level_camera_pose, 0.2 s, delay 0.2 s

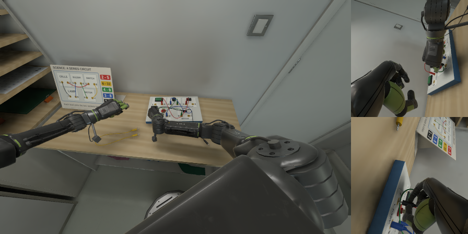R -107 584 525, 36 53 77, -89 -4 45, 1, tips 17 35 106, 19 56 108, 7 45 65, -10 42 57, -22 42 52. L -283 475 451, 22 66 72, -82 53 -23, 10, tips 18 -29 106, 18 -65 107, 7 -43 74, -10 -40 67, -21 -39 60. Base. Head -29 50. Camera 641, 0 77 64, 100 0 0
R473646381536553577411496545001t500500500i500500500m500500500r500500500l500500500 L429619363522566572418553477010t500500500i500500500m500500500r500500500l500500500 B500500500 E500500

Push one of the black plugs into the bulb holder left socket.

R473647381536553577411496545000t501506498i501494497r500500501 Lt500501500
